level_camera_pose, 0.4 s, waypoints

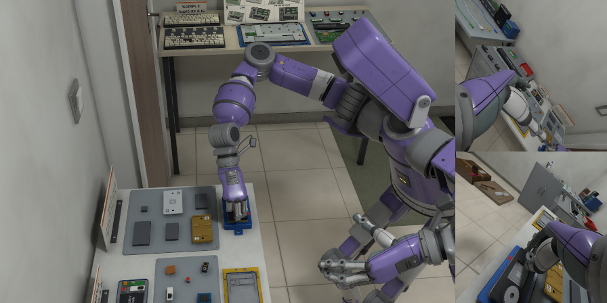R 23 980 944, 1 100 0, 20 -1 -98, 16, tips 12 30 124, 24 59 125, 6 62 125, -10 43 56. L 207 687 581, -65 31 69, 62 -31 72, 96, tips 15 12 123, 21 -106 124, 4 -106 125, -13 -107 122. Base. Camera 1029, 0 63 78, 100 1 0
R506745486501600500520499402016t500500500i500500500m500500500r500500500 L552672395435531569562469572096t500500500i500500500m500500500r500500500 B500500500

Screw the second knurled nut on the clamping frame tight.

R505745486500600501554500416022t500497500i499504500m501502500r500499501
